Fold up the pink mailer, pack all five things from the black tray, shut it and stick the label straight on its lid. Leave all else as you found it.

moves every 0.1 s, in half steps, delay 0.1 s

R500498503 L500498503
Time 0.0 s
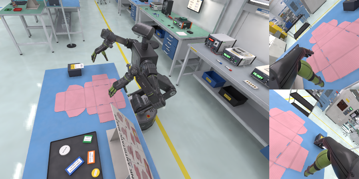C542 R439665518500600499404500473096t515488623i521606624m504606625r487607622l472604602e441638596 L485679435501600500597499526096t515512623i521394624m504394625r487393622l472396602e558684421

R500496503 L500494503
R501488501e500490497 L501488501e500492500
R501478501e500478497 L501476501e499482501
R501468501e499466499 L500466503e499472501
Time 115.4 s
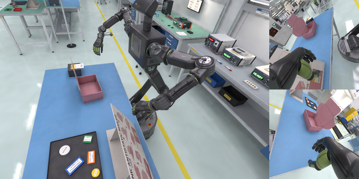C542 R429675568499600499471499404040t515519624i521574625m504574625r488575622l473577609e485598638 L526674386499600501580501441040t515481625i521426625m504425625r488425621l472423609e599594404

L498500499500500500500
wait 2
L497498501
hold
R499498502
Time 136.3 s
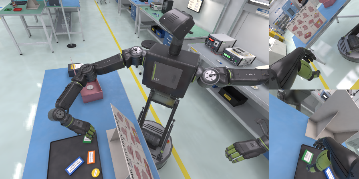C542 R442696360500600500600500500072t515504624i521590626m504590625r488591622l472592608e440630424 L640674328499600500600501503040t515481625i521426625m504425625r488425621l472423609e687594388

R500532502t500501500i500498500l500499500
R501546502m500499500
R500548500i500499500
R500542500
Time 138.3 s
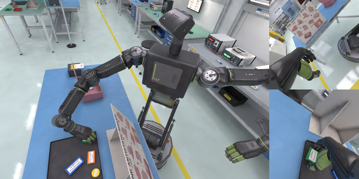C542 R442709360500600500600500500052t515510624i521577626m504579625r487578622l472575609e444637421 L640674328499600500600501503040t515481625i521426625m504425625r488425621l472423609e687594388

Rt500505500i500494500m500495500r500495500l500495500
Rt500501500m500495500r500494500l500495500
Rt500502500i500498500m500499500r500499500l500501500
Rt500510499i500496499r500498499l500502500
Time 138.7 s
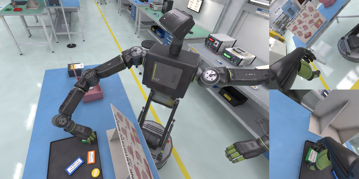C542 R443709360501600500600499499048t515511625i521574626m504574626r487573622l472569609e444637421 L640674328499600500600501503040t515481625i521426625m504425625r488425621l472423609e687594388

Rt500518498i500493498m500499499r500498499
Rt500521497i500490498m500496499
Rt500519497
Rt500520497i500489498m500494499l500499500
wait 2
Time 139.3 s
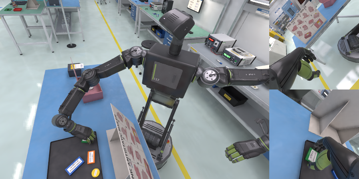C542 R442709360500600500600500499046t515513624i521574625m504575625r487574622l472570609e444637421 L640674328499600500600501503040t515481625i521426625m504425625r488425621l472423609e687594388

R497474503
R497442503e482468514
R497412505500502500500e476454523
R499400514500506500500e474454539
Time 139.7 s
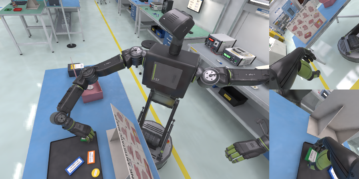C542 R442701360500600500600500499046t515513624i521574625m504575626r487573621l472570609e442634423 L640674328499600500600501503040t515481625i521426625m504425625r488425621l472423609e687594388

R504412534500520500500e469460569
R509436554500532500500
R511462564500536498500
R513480565500538498500
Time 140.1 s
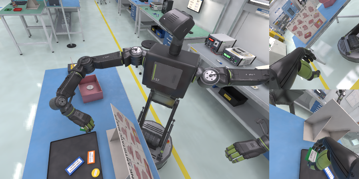C542 R443684370499600500598501478046t515513624i521574625m504575626r487573621l472570609e434624443 L640674328499600500600501503040t515481625i521426625m504425625r488425621l472423609e687594389

R515490565500538498500
R514492567500538498500
R513492571498538500500
R512494575498538500500
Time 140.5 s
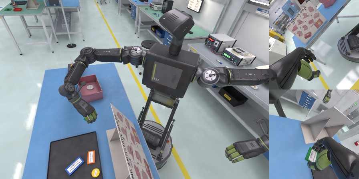C542 R446682385499600500587500451046t515513624i521574625m504575626r487573621l472570609e435619466 L640674328499600500600501503040t515481625i521426625m504425625r488425621l472423609e687594388

R511494583500538498500
R509494589500538498500
R507494596500538500500
R505496604500538500500
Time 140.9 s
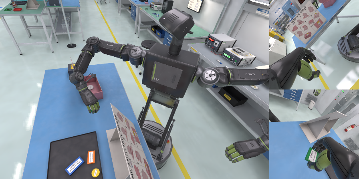C542 R448681404500600500570500428046t515513624i521574625m504575626r487573621l472570609e442610489 L640674328499600500600501503040t515481625i521426625m504425625r488425621l472423609e687594388

R502496608500538498500e569448597
R499496607500534498500e577454591
R486498608500530500500e579462579
R474500607500522500500
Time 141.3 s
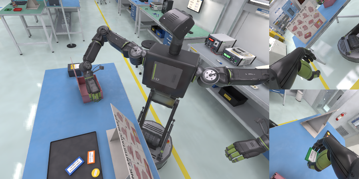C542 R447680428500600500549500413046t515513624i521574625m504575626r487573621l472570609e459599509 L640674328499600500600501503040t515481625i521426625m504425625r488425621l472423609e687593388

R461502602500514498500
R449502597500508498500
R441504590502504500500
R440508586m501493498
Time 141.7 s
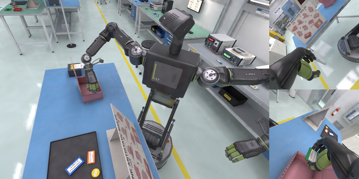C542 R437681449500600499542499409046t515513624i521574625m504575626r487573621l472570609e469598517 L640674328499600500600501503040t515481625i521426625m504425625r488425621l472423609e687594388

R447530573
R460554554
R477574527
R492582508
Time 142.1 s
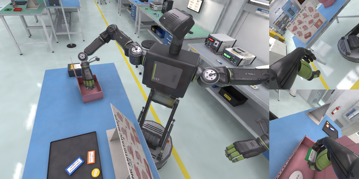C542 R429692462500600500542500409046t515513624i521574625m505575626r487573621l472570609e467604517 L640674328499600500600501503040t515481625i521426625m504425625r488425621l472423609e687594388

R498580500
R500570498
R500552498
R500534500
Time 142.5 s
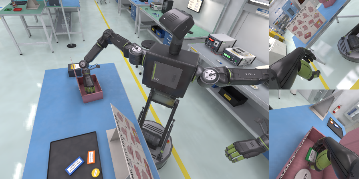C542 R428707462500600500542500409046t515513624i521574625m505575626r487573621l472570609e462610513 L640674328499600500600501503040t515481625i521426625m504425625r488425621l472423609e687594388

R500516500
hold
Rt501519497r501500501
hold
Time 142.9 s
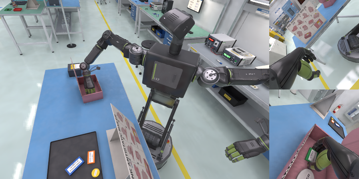C542 R429709462500600500542500409046t515513624i521574625m505574625r487572621l472570609e461611513 L640674328499600500600501503040t515481625i521426625m504425625r488425621l472423609e687593388

R499500498500500500500
hold
hold
hold
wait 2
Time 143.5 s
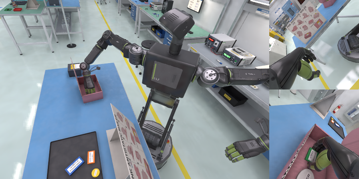C542 R428709462499600499542500409046t516513624i521574625m505574625r488574622l472570609e461611513 L640674328499600500600501503040t515481625i521426625m504425625r488425621l472423609e687594388

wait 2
Ri499490498r500498500
Rt500509499i500495499m500497499r500499500
Rt500499500i500501500m500501500r500501500
Rt500498500i500502500m500503500r500503500l500503500
Rt500496500i500504500m500504500r500505500l500505500
Rt500490500i500514500m500513500r500514500l500517500
Rt500480499i500526499m500521500r500521500l499526496
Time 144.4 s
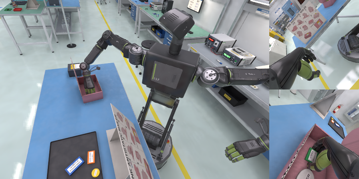C542 R428709462499600500542500409051t516511624i521576625m505577625r488577622l472573609e461611513 L640674328499600500600501503040t515481625i521426625m504425625r488425621l472423609e687593388

Rt500486500i500521500m500521500l500522495
Rt500493500i500510500m499517499r500511499
hold
Rt500501500i500498500m499500500
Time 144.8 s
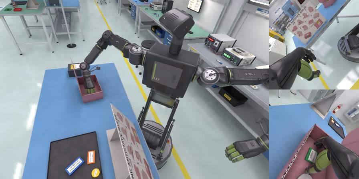C542 R428709462500600500542500409092t515494624i521600625m504602625r488598622l472599605e461611513 L640674328499600500600501503040t515481625i521426625m504425625r488425621l472423609e687594388

R500482498m500496501
R499456498l500499500
R500428500
R500408500m500499500l501499501
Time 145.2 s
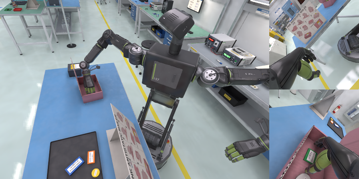C542 R428703462499600500542500409089t515495624i521598625m504599626r488599621l472598605e465607515 L640674328499600500600501503040t515481625i521426625m504425625r488425621l472423609e687593388

R507404487500500498500l501499501
R520410468
R536434445l500501500
R550468422
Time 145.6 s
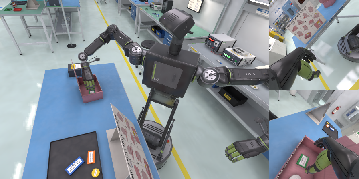C542 R431683458500600500542500409088t515495624i521598625m504598626r488599621l473598606e470600518 L640674328499600500600501503040t515481625i521426625m504425625r488425621l472423609e687593388

R555490409
R556496405
R549496401
R536496396500502500500
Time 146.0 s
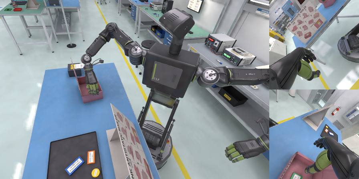C542 R444681438500600500542500409088t515495624i521598625m504598626r488599621l473598606e464598513 L640674328499600500600501503040t515481625i521426625m504425625r488425621l472423609e687593388

R520498394
R508500393500502500500
R498502390
R492502391498504500500
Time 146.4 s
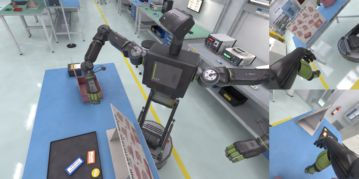C542 R448680415500600501541501409088t515495624i521598625m504598626r488599621l473598606e450602500 L640674328499600500600501503040t515481625i521426625m504425625r488425621l472423609e687593388

R488500390
R487500392500504500500
R489502392500504500500
R490502390500504502500
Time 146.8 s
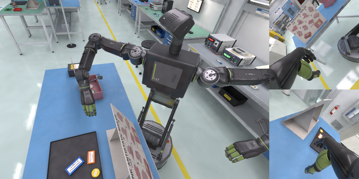C542 R445681391501600501538500408088t515495624i521598625m504598626r488599621l473598606e439613481 L640674328499600500600501503040t515481625i521426625m504425625r488425621l472423609e687593388

R492500391500506502500
R498502392500506502500
R504504392498508501500e487530402
R510504393498510501500
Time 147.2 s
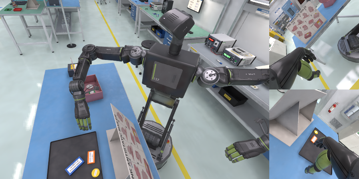C542 R445682367501600501534500406088t515495624i521598625m504598626r488599621l473598606e434622460 L640674328499600500600501503040t515481625i521426625m504425625r488425621l472423609e687594388

R514504394500512502500
R517506397500512502500
R522520402498512501500
R525540414498512501500
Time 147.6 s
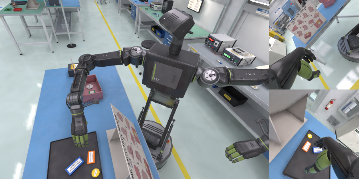C542 R448683343500600501526500403088t515495624i521598625m504598626r488599621l473598606e436628438 L640674328499600500600501503040t515481625i521426625m504425625r488425621l472423609e687594388

R522552444500508502500
R516554477500504502500
R509540498
R503518505498500500500
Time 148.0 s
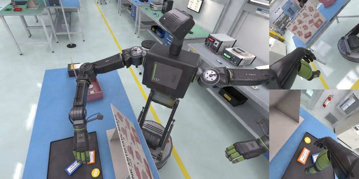C542 R453694332500600501521501402088t515495624i521598625m504598626r488599621l473598606e439633430 L640674328499600500600501503040t515481625i521426625m504425625r488425621l472423609e687593389

Re498492500
hold
hold
hold
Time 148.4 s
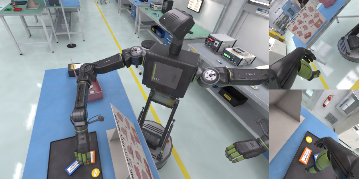C542 R453695332500600500521500402088t515495624i521598625m504598626r488599621l473598606e439632430 L640674328499600500600501503040t515481625i521426625m504425625r488425621l472423609e687593388

hold
hold
R499496506
hold
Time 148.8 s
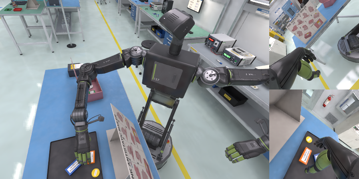C542 R453696332500600500521500402088t515495624i521598625m504598626r488599621l473598606e439632430 L640674328499600500600501503040t515481625i521426625m504425625r488425621l472423609e687593388

hold
R500502502
R506520501
R514538503
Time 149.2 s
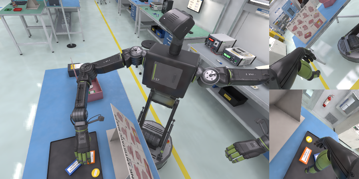C542 R453697333500600500521500402088t515495624i521598625m504598626r488599621l473598606e439633430 L640674328499600500600501503040t515481625i521426625m504425625r488425621l472423609e687593388

R513546505
R509546504
R503538503
R500528502
